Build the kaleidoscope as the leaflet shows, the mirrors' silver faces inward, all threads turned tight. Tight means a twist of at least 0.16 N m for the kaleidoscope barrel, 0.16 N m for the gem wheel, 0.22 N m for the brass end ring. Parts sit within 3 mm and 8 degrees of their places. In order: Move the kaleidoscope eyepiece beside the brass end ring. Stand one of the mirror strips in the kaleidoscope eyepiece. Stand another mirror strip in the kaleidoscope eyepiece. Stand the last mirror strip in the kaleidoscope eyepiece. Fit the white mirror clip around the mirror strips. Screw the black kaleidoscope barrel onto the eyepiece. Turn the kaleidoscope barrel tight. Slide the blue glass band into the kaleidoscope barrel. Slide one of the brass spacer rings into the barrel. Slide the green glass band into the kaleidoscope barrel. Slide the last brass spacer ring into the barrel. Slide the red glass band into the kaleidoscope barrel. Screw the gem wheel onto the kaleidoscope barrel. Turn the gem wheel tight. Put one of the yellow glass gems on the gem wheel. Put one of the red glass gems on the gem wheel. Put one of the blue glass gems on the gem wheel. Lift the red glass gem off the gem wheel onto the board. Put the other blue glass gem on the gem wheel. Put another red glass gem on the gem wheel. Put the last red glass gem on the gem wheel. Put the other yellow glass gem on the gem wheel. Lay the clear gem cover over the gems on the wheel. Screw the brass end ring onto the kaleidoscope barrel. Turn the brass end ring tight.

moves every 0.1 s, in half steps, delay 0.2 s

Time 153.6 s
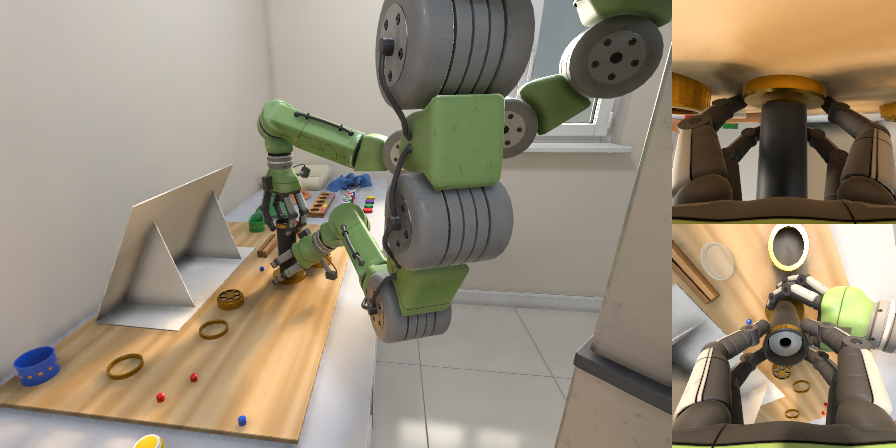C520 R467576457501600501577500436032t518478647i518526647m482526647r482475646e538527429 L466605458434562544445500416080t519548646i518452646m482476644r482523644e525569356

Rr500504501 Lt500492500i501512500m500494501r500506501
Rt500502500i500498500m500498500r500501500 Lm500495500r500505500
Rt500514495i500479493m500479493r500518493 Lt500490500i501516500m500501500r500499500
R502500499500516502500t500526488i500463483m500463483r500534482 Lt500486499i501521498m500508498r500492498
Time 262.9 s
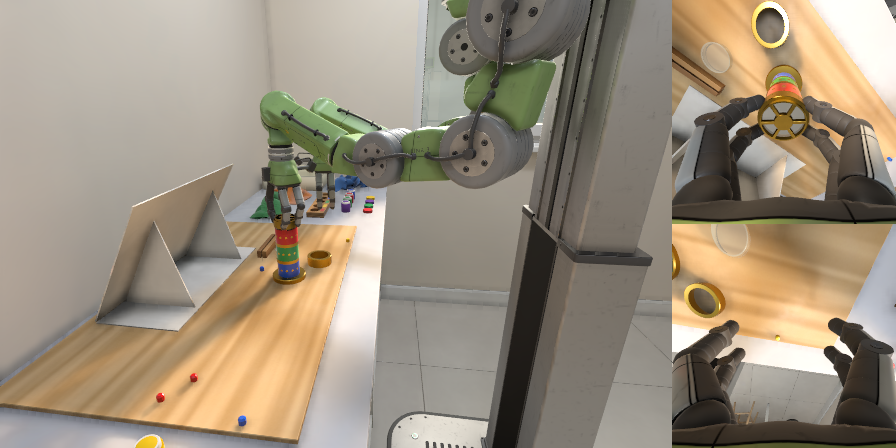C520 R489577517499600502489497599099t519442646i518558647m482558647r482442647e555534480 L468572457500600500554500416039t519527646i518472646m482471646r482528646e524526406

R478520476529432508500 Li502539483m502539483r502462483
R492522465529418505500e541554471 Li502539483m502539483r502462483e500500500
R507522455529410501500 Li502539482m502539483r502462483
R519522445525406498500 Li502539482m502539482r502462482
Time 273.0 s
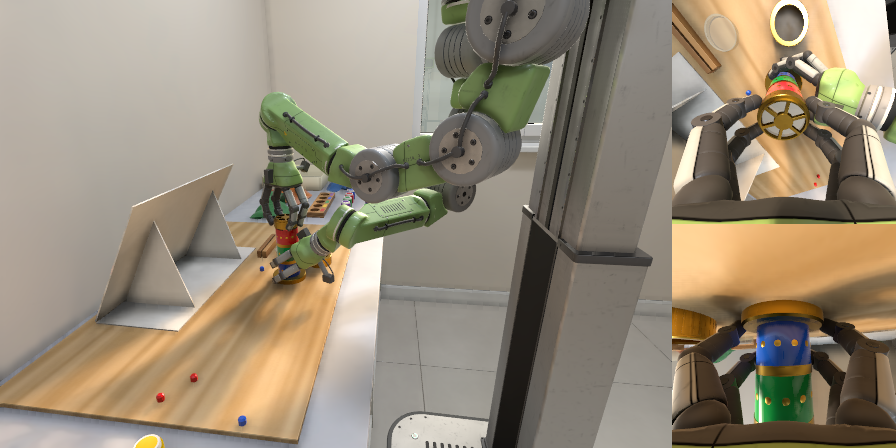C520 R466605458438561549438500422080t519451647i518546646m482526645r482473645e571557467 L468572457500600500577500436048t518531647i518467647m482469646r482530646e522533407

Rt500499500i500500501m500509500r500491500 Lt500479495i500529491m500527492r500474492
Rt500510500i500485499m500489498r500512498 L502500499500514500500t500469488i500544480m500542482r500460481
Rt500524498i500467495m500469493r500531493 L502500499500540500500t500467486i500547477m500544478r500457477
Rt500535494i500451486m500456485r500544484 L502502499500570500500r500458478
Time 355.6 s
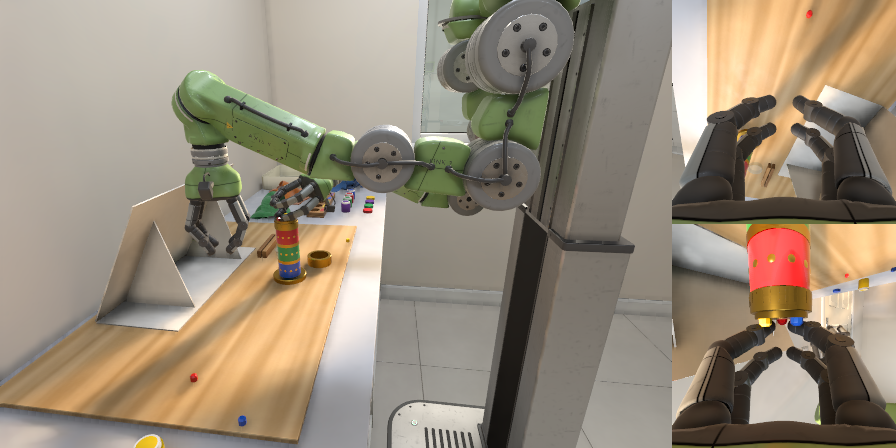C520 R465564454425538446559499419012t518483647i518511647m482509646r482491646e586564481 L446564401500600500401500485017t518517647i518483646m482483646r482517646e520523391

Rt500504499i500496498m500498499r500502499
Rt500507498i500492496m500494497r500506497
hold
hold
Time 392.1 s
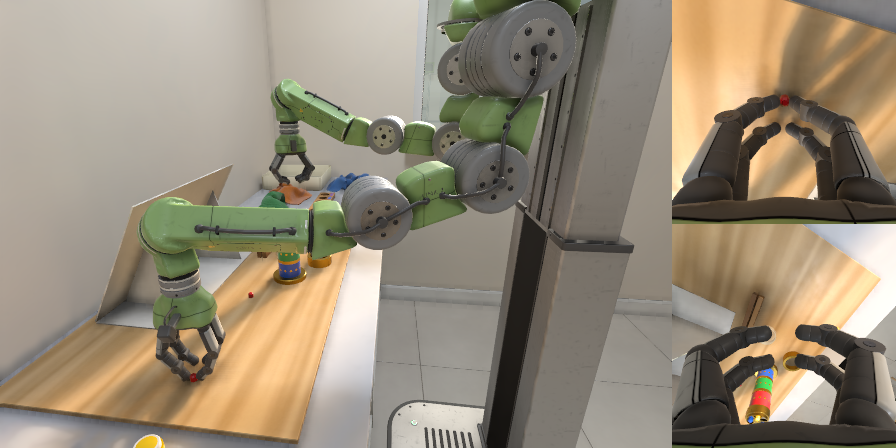C520 R465564519500600500594500533022t518481630i518519630m482519630r482481631e535526496 L439607371500600500400500494008t519512647i518488648m482491647r482508647e516542379

Lt500493497i500513496m500507496r500492496
Li500512496m500507496
L502496499
L502490499i500510496
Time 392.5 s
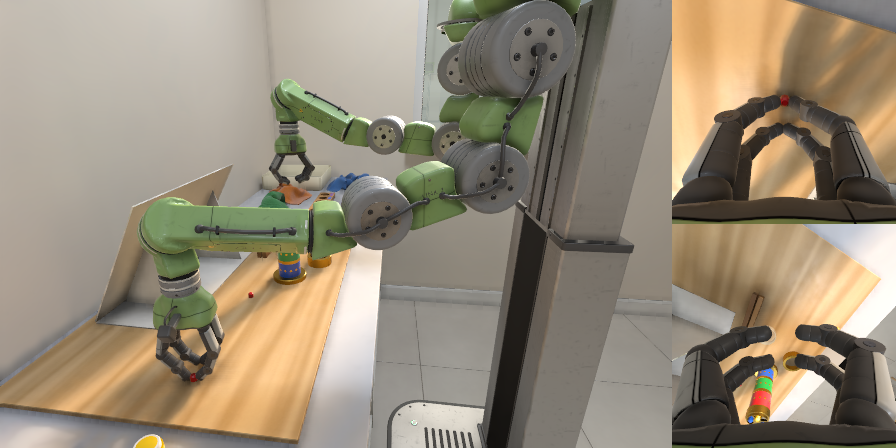C520 R465564519500600500594500533022t518481630i518519630m482519630r482481631e535526496 L439608371500600500400500494007t519512647i518489647m482493646r482505646e516542379

L503482501
L503478501
L502478499
L503486501
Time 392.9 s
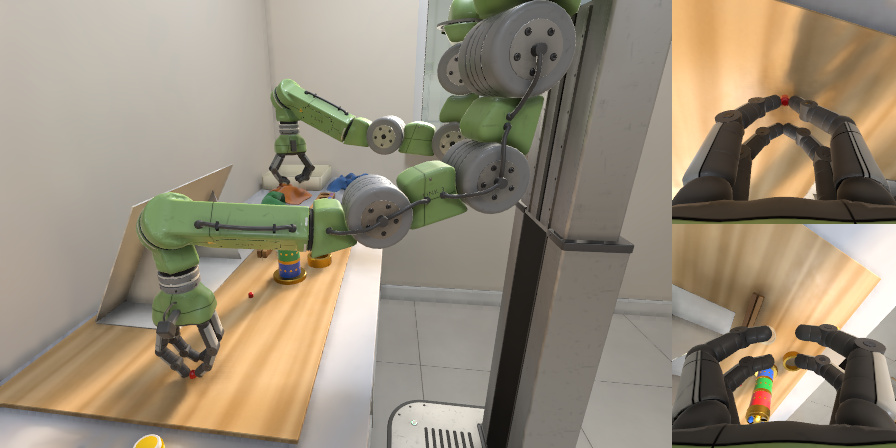C520 R465564519500600500594500533022t518481630i518519630m482519630r482481631e535526496 L439604371500600500400500494007t518512647i518489647m482493646r482505646e516541379

hold
hold
L502500499
hold
hold
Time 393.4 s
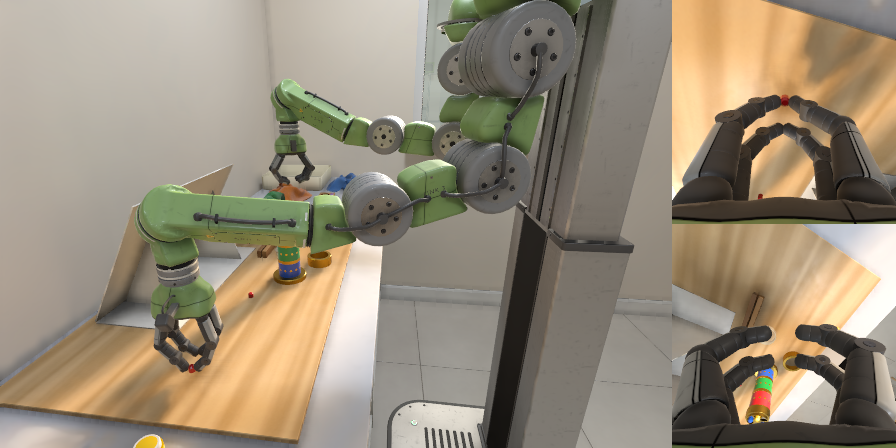C520 R465564519500600500594500533022t518481630i518519630m482519630r482481631e535526496 L439603371500600500400500494007t519512647i518489647m482493646r482505646e516540379

hold
L504488510
L507476522500498500500
L513466544500492500500
L519456564498488501500
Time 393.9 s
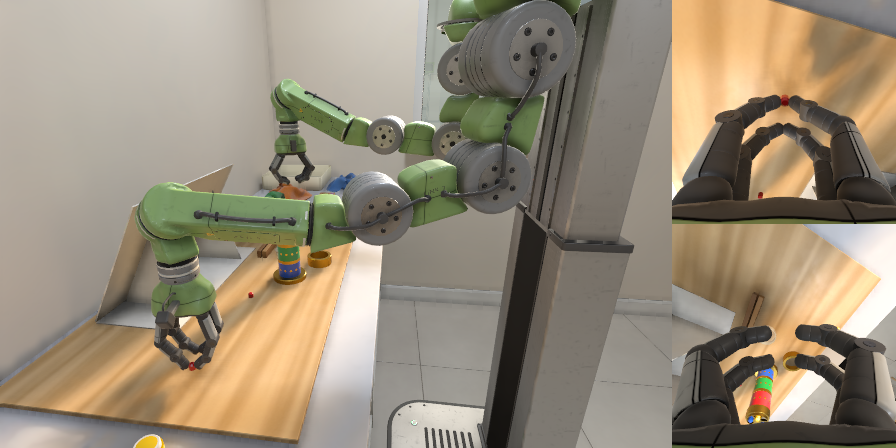C520 R465564519500600500594500533022t518481630i518519630m482519630r482481631e535526496 L440601373500600500400500493007t519512647i518489647m482493646r482505646e517540380

L524448584500486500500
L528442598500482500500
L530440604500480500500
L529440607502478499500
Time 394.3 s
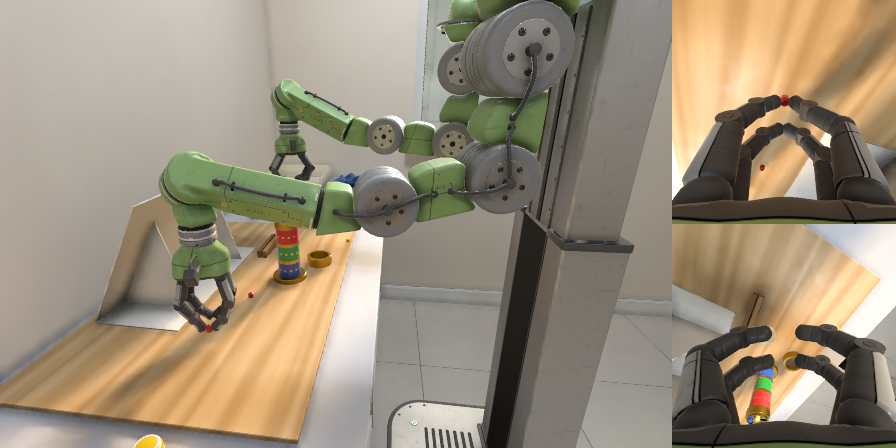C520 R465564519500600500594500533022t518481630i518519630m482519630r482481631e535526496 L444590390499600499402499482007t518512647i518489647m482493646r482505646e521539387

L529440610502478499500
L530440608501478497500
L530442608501478497500
L528444608502478499500
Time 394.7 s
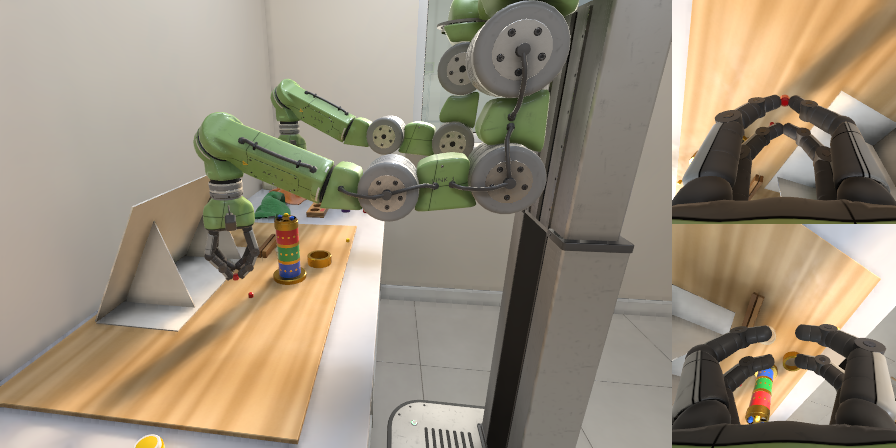C520 R465564519500600500594500533022t518481630i518519630m482519630r482481631e535526496 L451577414499600499406499466007t519512647i518489647m482493646r482505646e523534395

L529444610502478499500
L531446610502478499500
L530454604500480500500
L527462596500482500500
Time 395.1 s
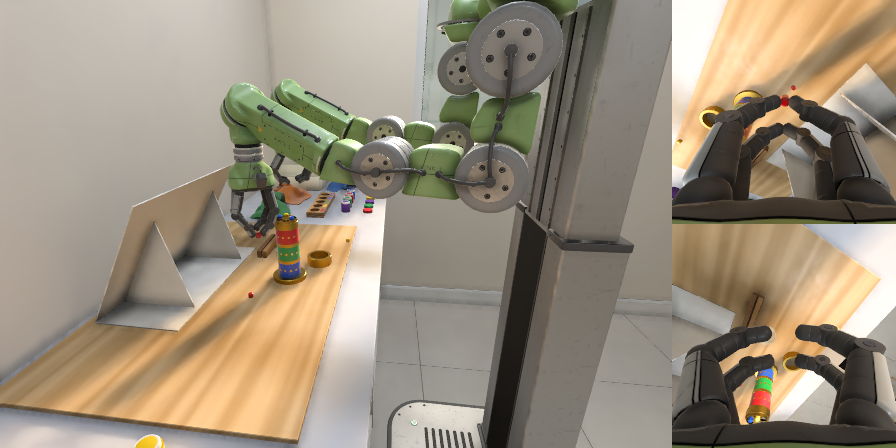C520 R465564519500600500594500533022t518481630i518519630m482519630r482481631e535526496 L457565438500600499413499451007t518512647i518489647m482493646r482505646e522527405

L524474579503486501500
L518488559503490501500
L510504531
L505514508
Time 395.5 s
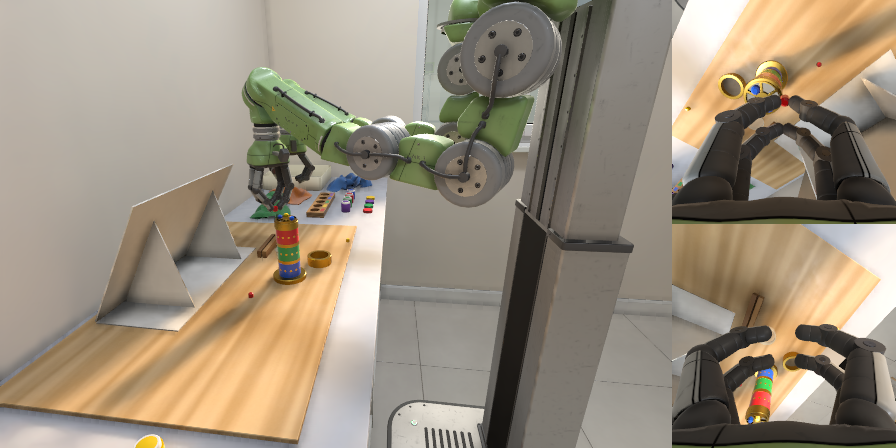C520 R465564519500600500594500533022t518481630i518519630m482519630r482481631e535526496 L462560457500600499419499442007t519512647i518489647m482493646r482505646e521524415

L503512498
hold
hold
hold
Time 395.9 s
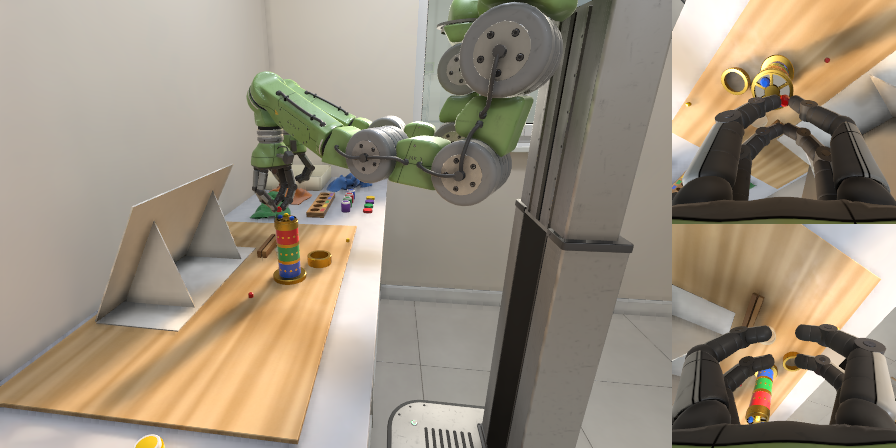C520 R465564519500600500594500533022t518481630i518519630m482519630r482481631e535526496 L462562458500600499419499441007t518512647i518489647m482493646r482505646e521526415

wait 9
L502498496
hold
hold
L501500497
hold
L501500497502498499500
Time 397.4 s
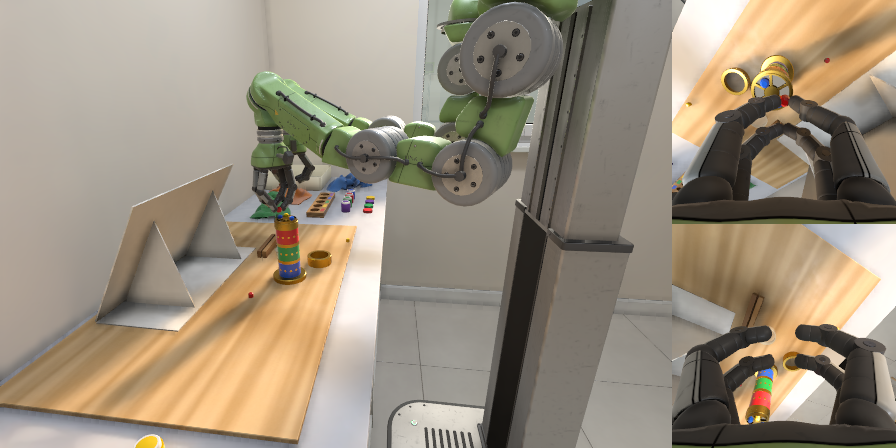C520 R465564519500600500594500533022t518481630i518519630m482519630r482481631e535526496 L462562458500600500419499441007t518512647i518489647m482493646r482505646e521526415

L502506496504496495500
L501516494505496492500
L500518496505496492500
L499516498504498495500e492506495
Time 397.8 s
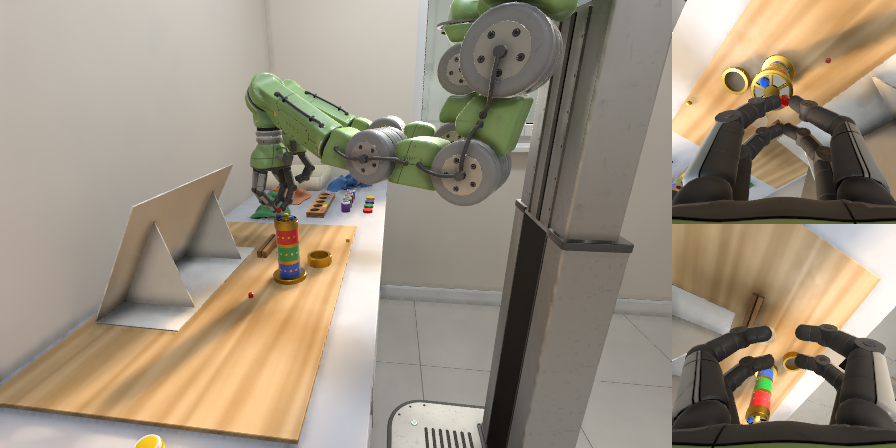C520 R465564519500600500594500533022t518481630i518519630m482519630r482481631e535526496 L462563458502600501420502440007t519512647i518489647m482493646r482505646e520527414

L502512499e496502498
L502510496e499504498
L502506496e499504498
Le497500499
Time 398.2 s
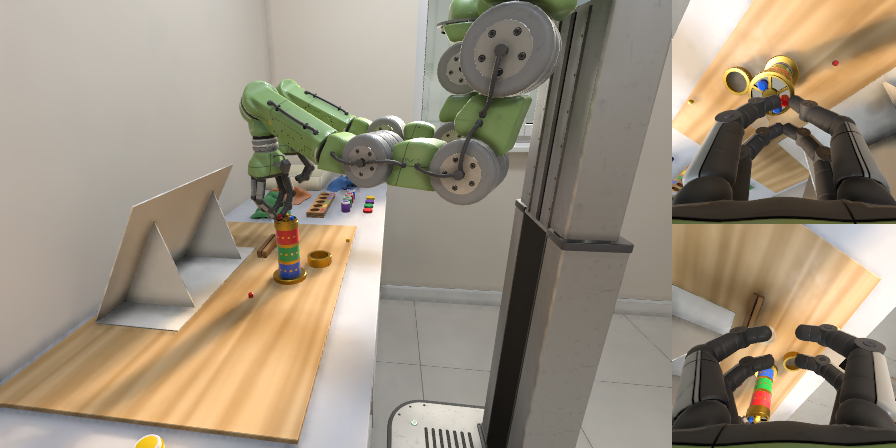C520 R465564519500600500594500533022t518481630i518519630m482519630r482481631e535526496 L462567458505600503421506439007t518512647i518489647m482493646r482505646e519528414

hold
hold
hold
Lt500496499i500505499m500503499r500496499
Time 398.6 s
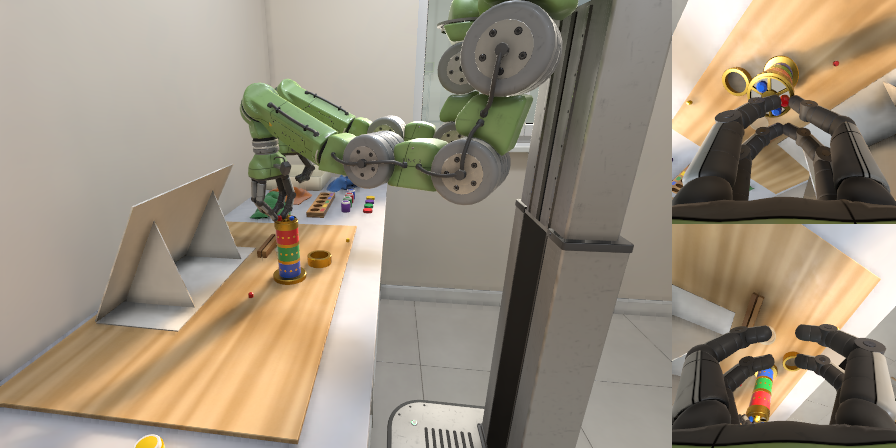C520 R465564519500600500594500533022t518481630i518519630m482519630r482481631e535526496 L462567458505600503421506439007t519512647i518489647m482493646r482505646e520528414

Lt500501500i500501500m500501500r500499500
Re498502501 L502498499i500499500m500499500r500501500e499494498
Lt500501500i500498500m500498500r500502500e499494498
Lt500501500i500497500m500498500r500502500
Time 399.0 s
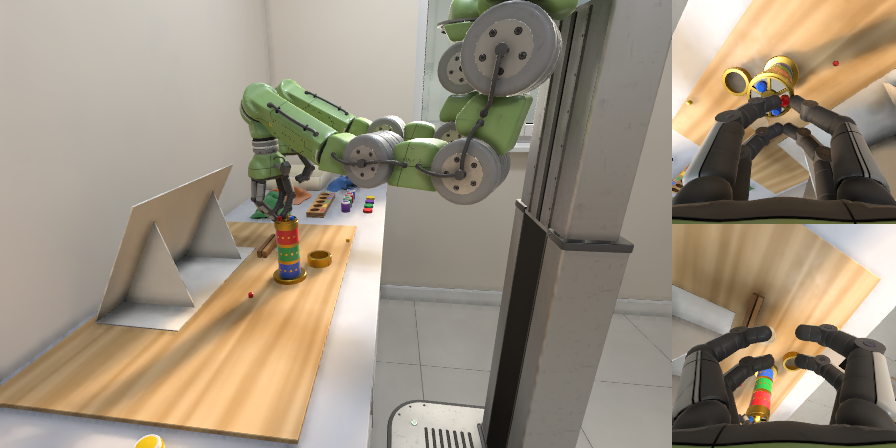C520 R465564519500600500594500533022t518481630i518519630m482519630r482481631e535526496 L462567458505600503421506439009t519514647i518489647m482492646r482506647e520527414

Lt500503500i500497500m500497500r500503500
Lt500504500i500494500m500493500r500508500
Lt500502500i500496500r500508500
Lt500500499m500495500
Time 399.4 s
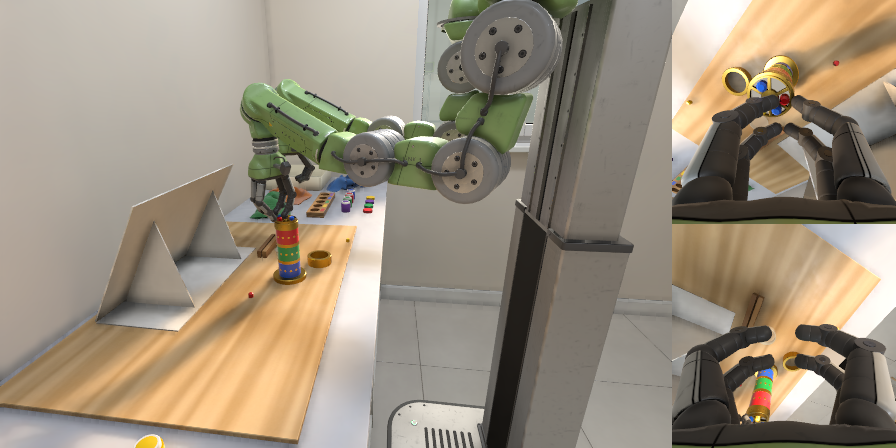C520 R465564519500600500594500533022t518481630i518519630m482519630r482481631e535526496 L462567458505600503421506439016t518517647i518485647m482489646r482510647e520527414

hold
Li500500499
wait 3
L502492496
L502478496
L497468492t500502500i500498500m500497500r500503500
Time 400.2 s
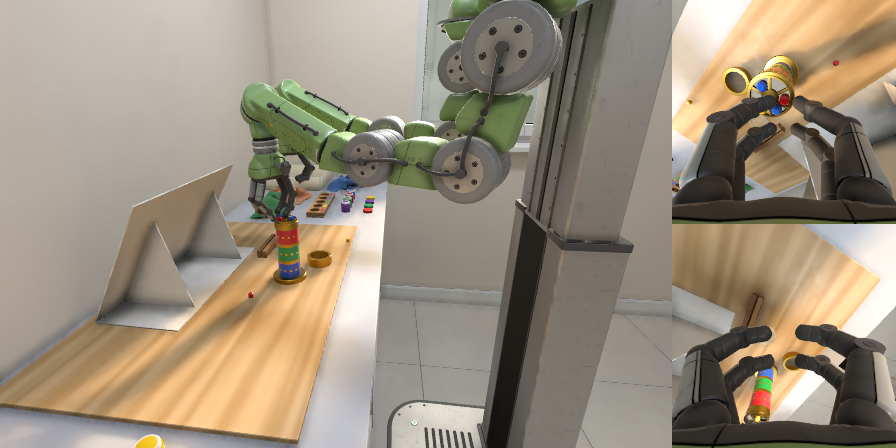C520 R465564519500600500594500533022t518481630i518519630m482519630r482481631e535526496 L462567458505600503421506439018t518517646i518483646m482484646r482516647e520527414

L492464484501504502500
L481476467501508502500
L467496447499512503500
L458526437498516504500
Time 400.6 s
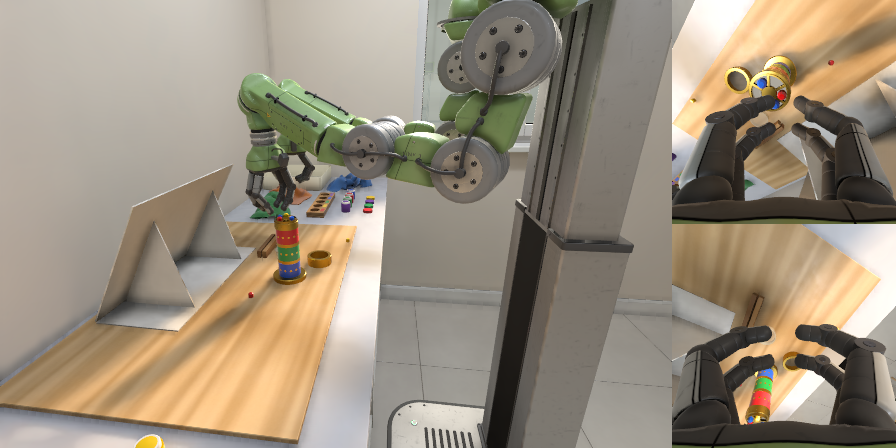C520 R465564519500600500594500533022t518481630i518519630m482519630r482481631e535526496 L460561455504600504420506441021t518518646i518482646m482481646r482518647e519522412

L456560433498520504500
L460584440498520504500
L471600454496516505500
L483600468499514506500
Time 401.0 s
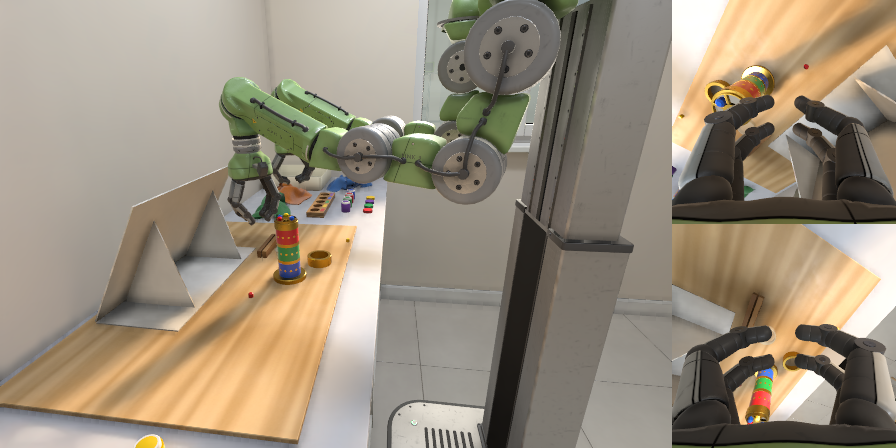C520 R465564519500600500594500533022t518481630i518519630m482519630r482481631e535526496 L451570442503600502413504451021t518519646i518481646m482481646r482519647e516528407

L491588482499510506500
L496568490
L502546496499502503500
L503526498
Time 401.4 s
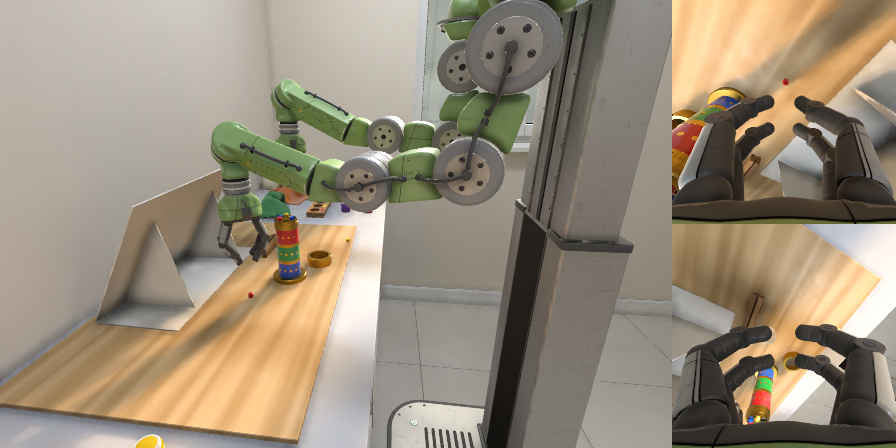C520 R465564519500600500594500533022t518481630i518519630m482519630r482481631e535526496 L446590436501600500409501459021t518519646i518481646m482481646r482519647e516539405

L502510499
hold
hold
hold
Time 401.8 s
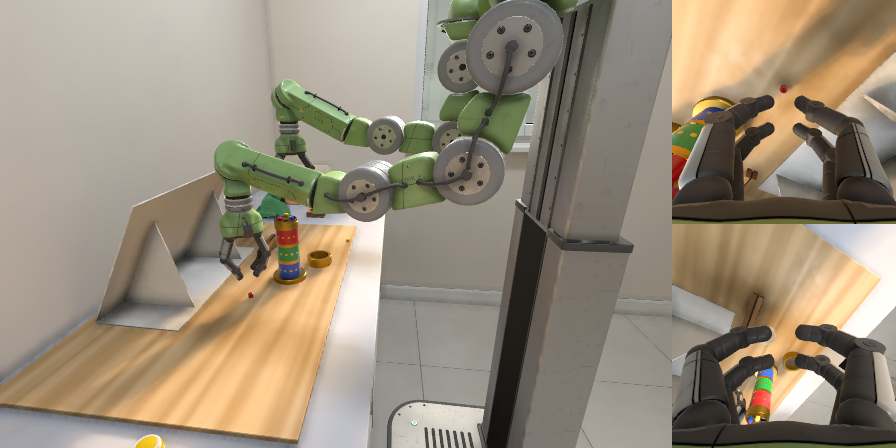C520 R465564519500600500594500533022t518481630i518519630m482519630r482481631e535526496 L446595436500600500408500460021t518519646i518481646m482481646r482519647e517540405

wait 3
L502518499e496516500
L503538501502502499500e497522499
L504544500
L502536499t500498500i500502500m500502500r500497500
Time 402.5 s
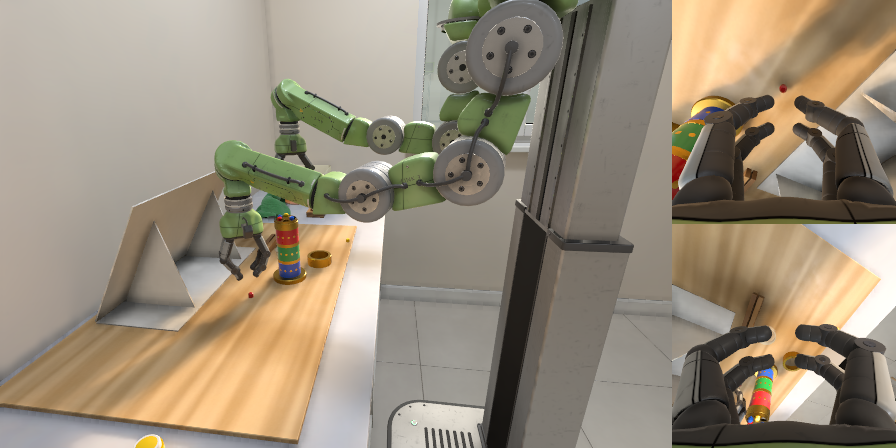C520 R465564519500600500594500533022t518481630i518519630m482519630r482481631e535527496 L446598436500600500408500460021t518519646i518481646m482481646r482519647e517543405

L503532498t500496500i500504500m500504500r500495500
L502526499t500496500m500504500r500495500
L502514499t500496500i500504500m500505500r500495500
Lt500496500i500504500m500505500r500495500
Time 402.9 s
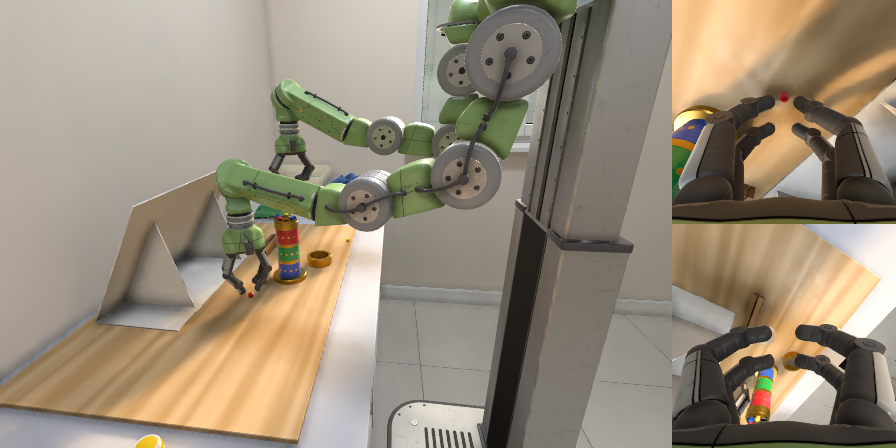C520 R465564519500600500594500533022t518481630i518519630m482519630r482481631e535526496 L447606436501600500408501461016t518516646i518484646m482483646r482516647e517545405

Lt500496500i500504500m500505500r500495500
Lt500496500i500504500m500505500r500494500
Lt500501500i500499500m500505500r500494500
Lm500505500r500495500
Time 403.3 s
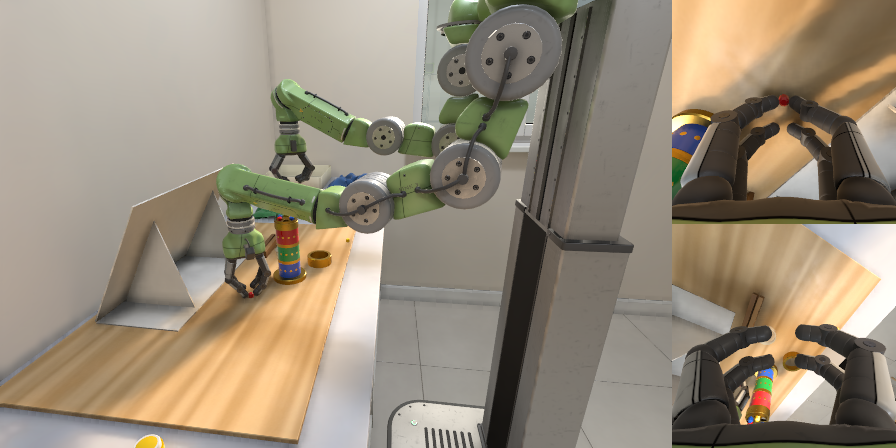C520 R465564519500600500594500533022t518481630i518519630m482519630r482481631e535526496 L446607436500600500408500461009t518512647i518487647m482489646r482510647e517546405

Lm500505500
Lt500495498i500506498m500504498r500495497
L502490499t500492498i500510497m500507496r500491496
L502482499t500493498r500492496
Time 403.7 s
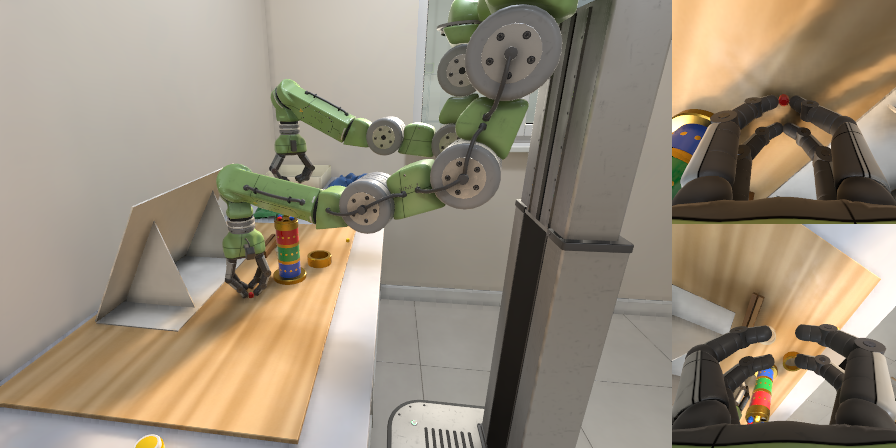C520 R465564519500600500594500533022t518481630i518519630m482519630r482481631e535526496 L446607436500600500408500461011t518513647i518486646m482493647r482506647e517546405

L502478499r500492496
L502480496i500509497
L501486497
hold
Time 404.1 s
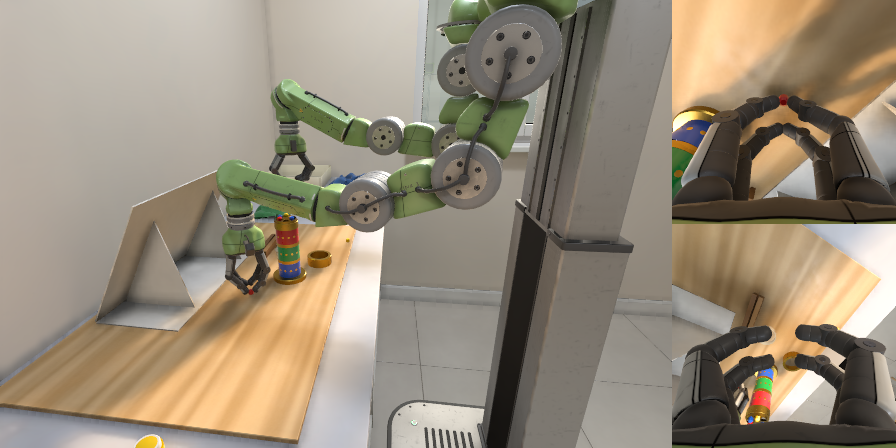C520 R465564519500600500594500533022t518481630i518519630m482519630r482481631e535526496 L446604436500600500408500461007t518511646i518488646m482493646r482505646e517545404

hold
hold
hold
L501484494
L498468489500502500500
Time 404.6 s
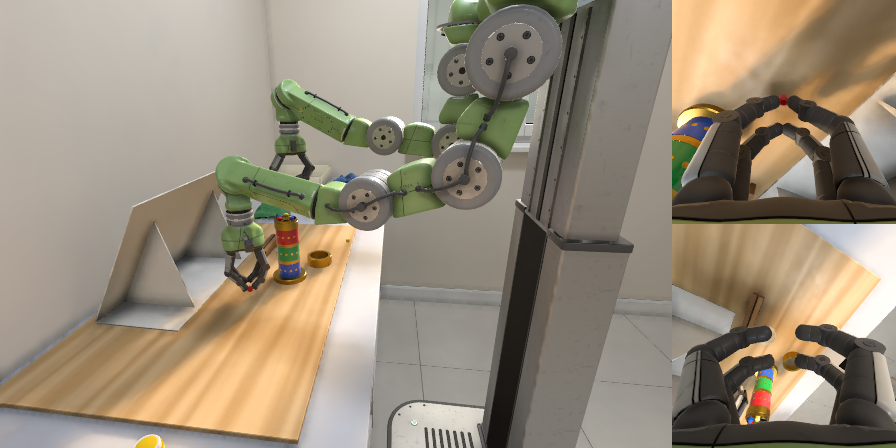C520 R465564519500600500594500533022t518481630i518519630m482519630r482481631e535526496 L446603436500600500408500461007t518511646i518488647m482493646r482505646e517544405

L494448483500504500500
L491428475500506500500
L488406470500508500500
L487390468500508500500
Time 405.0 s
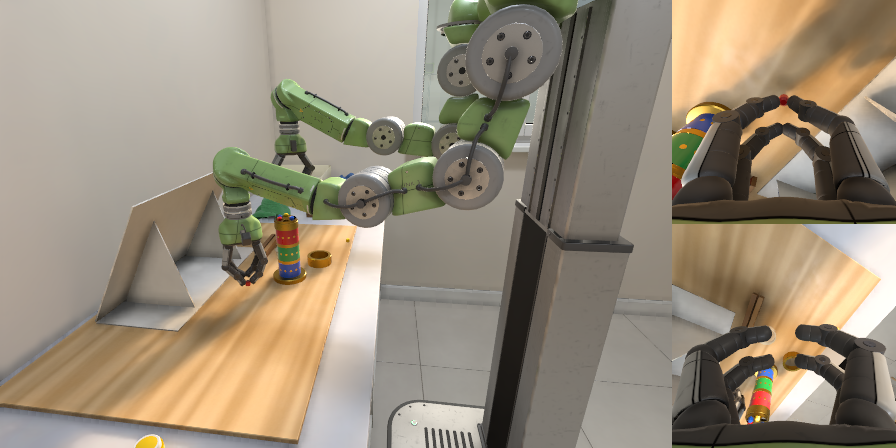C520 R465564519500600500594500533022t518481630i518519630m482519630r482481631e535526496 L445595434500600500407500463007t518511646i518488647m482493646r482505646e516540403

L486382466499510498500
L486384466497510499500
L487398468497508499500
L489418471499506498500
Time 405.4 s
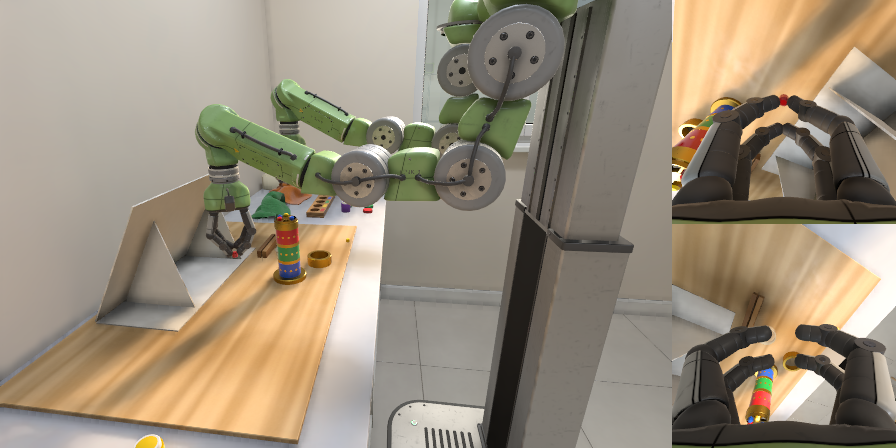C520 R465564519500600500594500533022t518481630i518519630m482519630r482481631e535526496 L442571427500600500405500469007t518511646i518488647m482493646r482505646e512526402

L492444476500506500500
L494468483
L498486489
Re496502500 Le499480498
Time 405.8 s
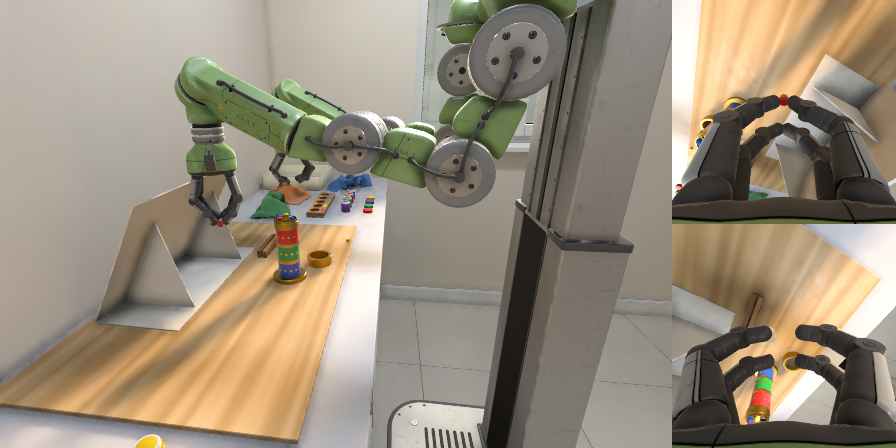C520 R465564519500600500594500533022t518481630i518519630m482519630r482481631e535526496 L439556421500600500404500474007t518511646i518488647m482493646r482505646e510516400

hold
hold
hold
B500499500
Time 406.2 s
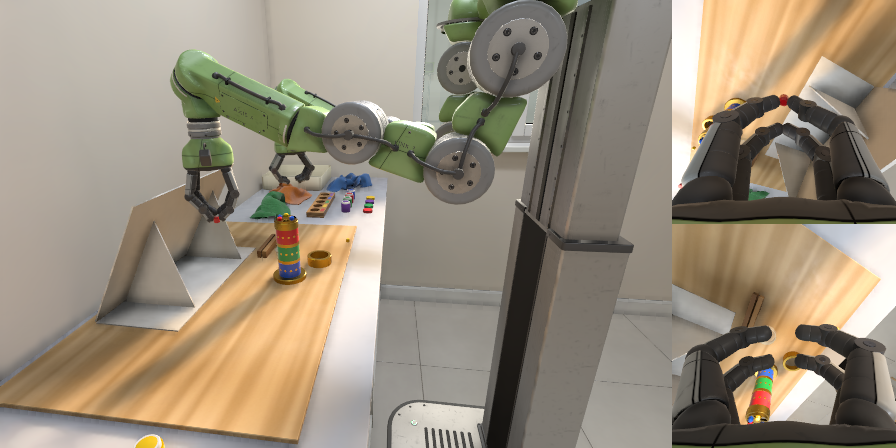C520 R465564519500600500594500533022t518481630i518519630m482519630r482481631e535527496 L439555421500600500404500474007t518511646i518488647m482493646r482505646e510514400

B499495502
B498488507
B496480512
B494472516
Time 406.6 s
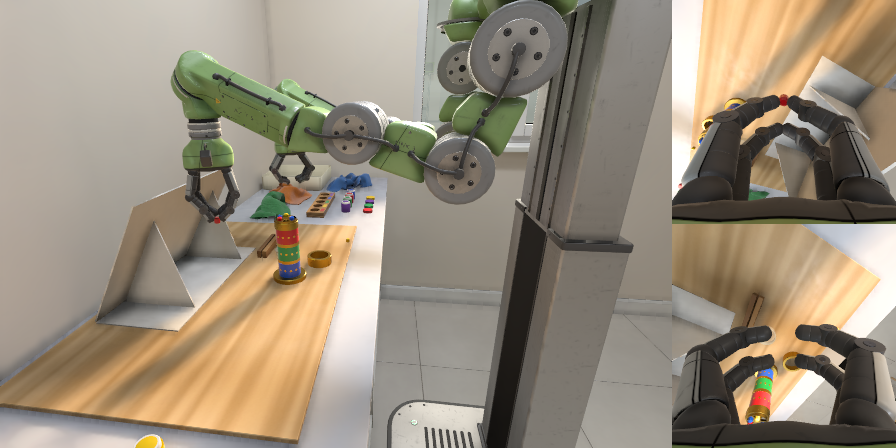C520 R465564519500600500594500534022t518481630i518519630m482519630r482481631e535527498 L439555421500600500404500473007t518511646i518488647m482493646r482505646e511514401

B493464520
B492457524
B492452528
B491447531
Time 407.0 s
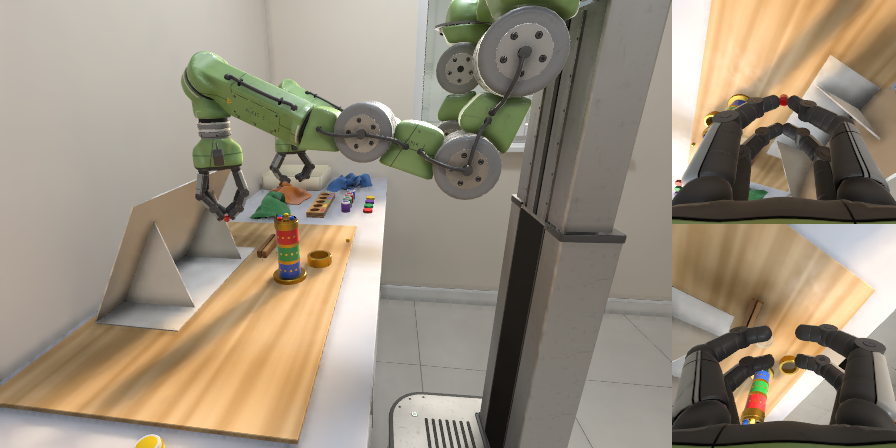C520 R465564525500600500592500539022t518481630i518519630m482519630r482481631e536527509 L445555426500600500405500468007t518511646i518488647m482493646r482505646e518514411

B490443533
B489440534
B489439535
B489438536
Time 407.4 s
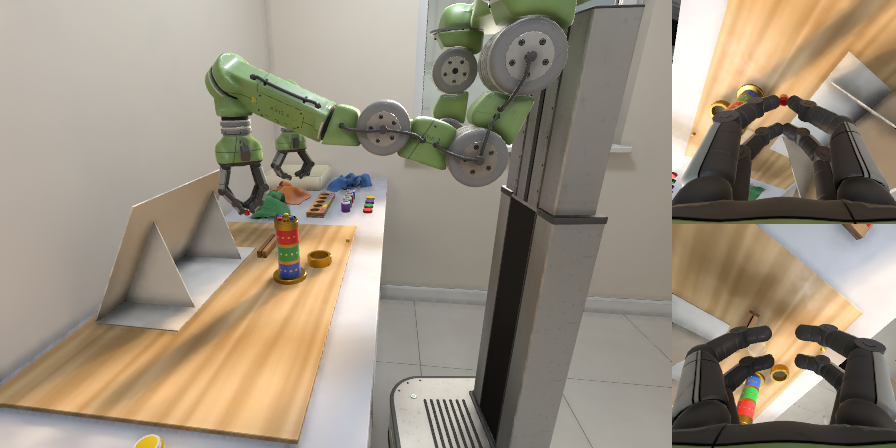C520 R463564536500600500588500547022t518481630i518519630m482519630r482481631e536527527 L453555435500600500409500459007t518511646i518488647m482493646r482505646e528514428

B490439536
B490441534
B490443532
B491448530
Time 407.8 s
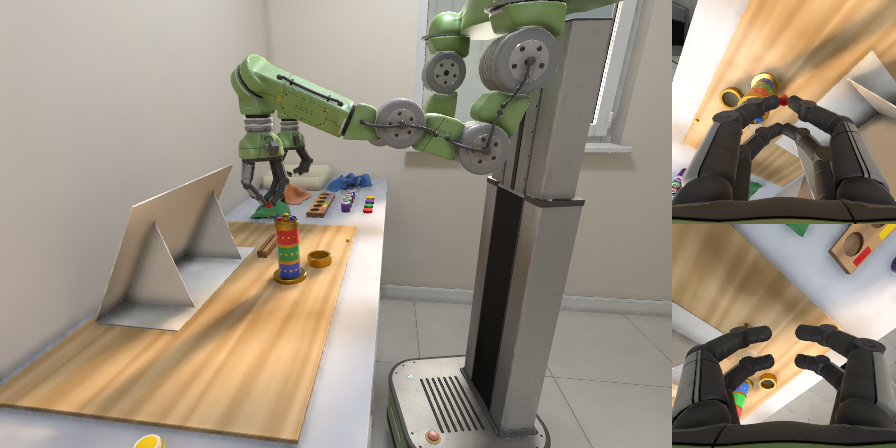C520 R461564548500600500582500557022t518481630i518519630m482519630r482481631e533527547 L461555447500600500414500449007t518511646i518488647m482493646r482505646e536514447

B492453527
B493459523
B493466520
B495474516
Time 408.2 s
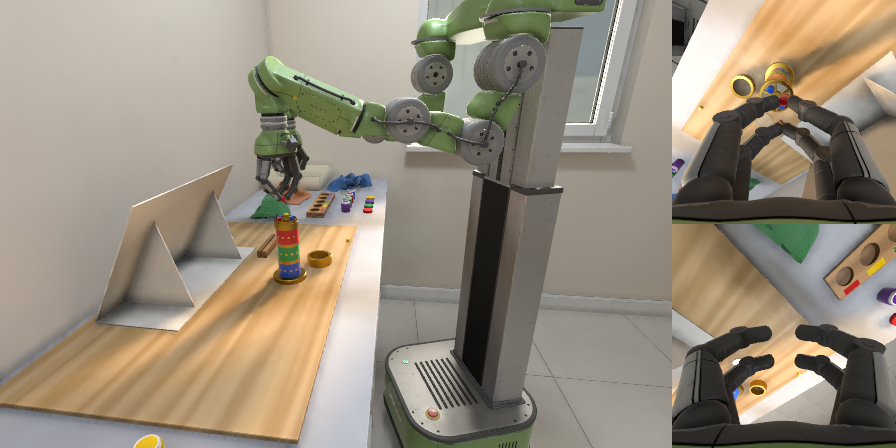C520 R457564558500600499577500564022t518481630i518519630m482519630r482481631e530527562 L467555457500600500418500442007t518511646i518488647m482493646r482505646e541514463

B496482511
B498490505
hold
hold
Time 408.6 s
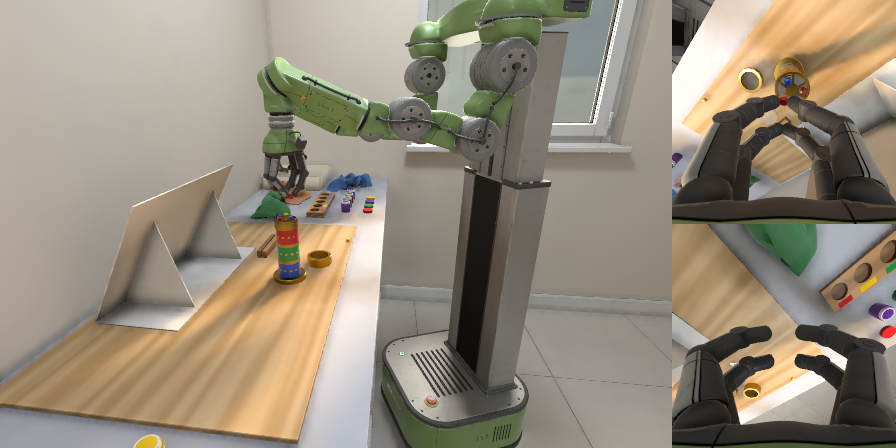C520 R456564562500600499574500567022t518481630i518519630m482519630r482481631e529527568 L469555462500600500421500439007t518511646i518488647m482493646r482505646e543514470

hold
hold
hold
L502512510
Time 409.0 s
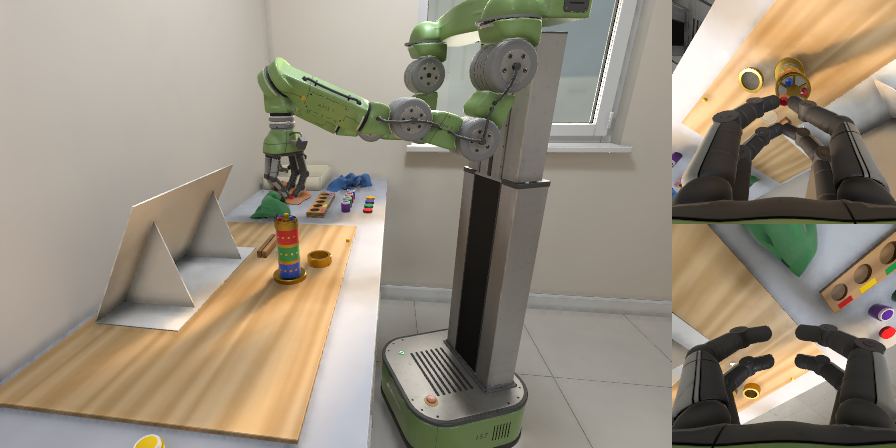C520 R456564562500600500574500567022t518481630i518519630m482519630r482481631e529527568 L469555461500600500421500439007t518511646i518488647m482493646r482505646e543514470

L500526514
L502532510
L502528502
L504518497
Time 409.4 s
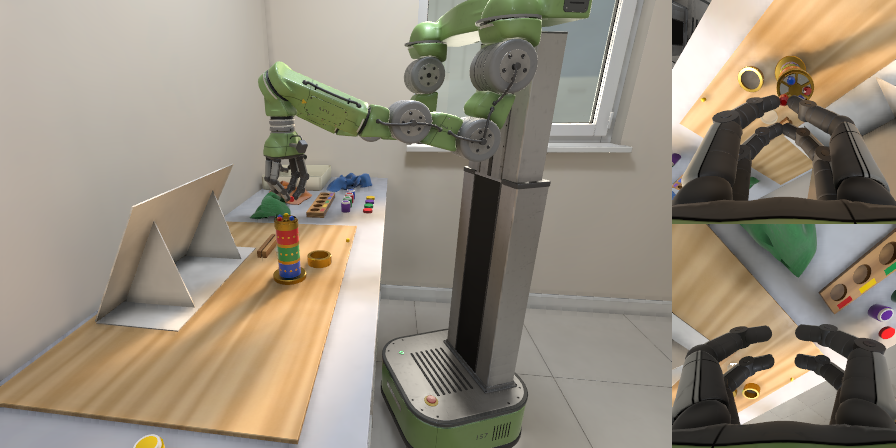C520 R456564563500600500574500567022t518481630i518519630m482519630r482481631e529527568 L469559463500600500421500439007t518511646i518488647m482493646r482505646e543517471

L502504500
hold
hold
hold
